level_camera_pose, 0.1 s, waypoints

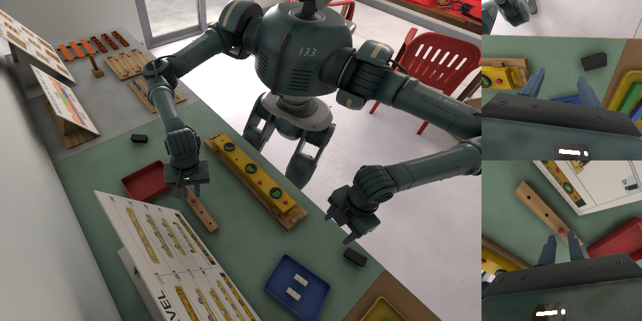R -114 642 396, 1 100 -1, -99 1 -15, 23. L 285 622 289, -1 100 1, 45 1 -89, 63. Base. Camera 707, 4 77 63, 100 -5 0
R472660349501600499401501485023 L571655322499600501545501411063 B500500500

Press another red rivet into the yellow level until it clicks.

R471660349501600499401501484023 L584659312499600500580501440063 B500499500
